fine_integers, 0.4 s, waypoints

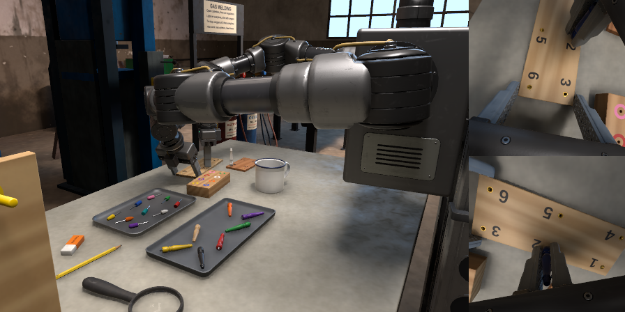R 611 -179 23, 0 0 -100, 58 -81 0, 11. L 632 -81 17, 2 -53 -85, -100 -3 0, 75. Base. Camera 55 825 397, 40 -87 -29, -91 -42 0
61132,-17898,2267,29909,9559,-1,1115,63250,-8065,1653,19339,-18825,5572,7459,0,0,0

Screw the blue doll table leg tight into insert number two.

61132,-17911,2321,31346,-1527,-12,1815,63239,-8060,1662,19378,-18766,5554,6974,8,0,10
